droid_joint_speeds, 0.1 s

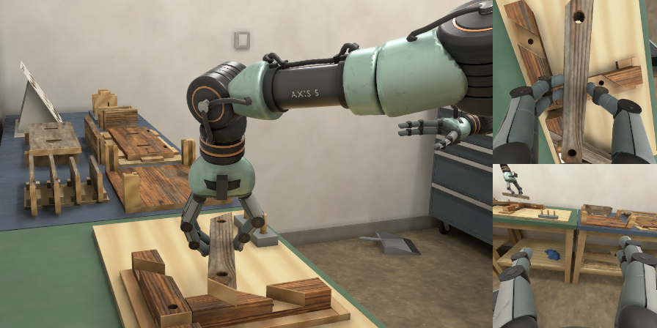R joints -16 49 64 -33 74 141, 405 -416 997, 58 80 -16, 81 -56 14, 126, tips 0 -75 146, 12 74 147, -12 74 147. L joints -8 62 90 76 -72 31, 430 492 986, 17 -23 -96, -82 -57 -1, 30, tips 0 24 145, 12 -23 146, -12 -23 146. Torso joints 877. Base. Camera -32 1158 1304, 52 -82 -24, -84 -54 1

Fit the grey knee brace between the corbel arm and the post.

[0.00, 0.00, 0.00, 0.00, 0.00, 0.00, 0.00, 0.000, 0.000, 0.000, 0.000, 0.000, 0.000, 0.000, 0.000, 0.000, 0.03, -0.14, 0.19, -0.44, 0.18, 1.53, 0.88, 0.000, 0.000, 0.000, 0.000, 0.000, 0.000, 0.000, 0.000, 0.000, 0.000, 0.000, 0.000, 0.00]
